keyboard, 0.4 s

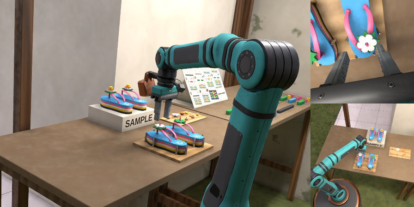R 68 397 1384, -1 100 1, -61 0 -79, 51. Camera 526, 3 25 97, 99 -11 0

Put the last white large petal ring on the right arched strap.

> d18 w88 z3
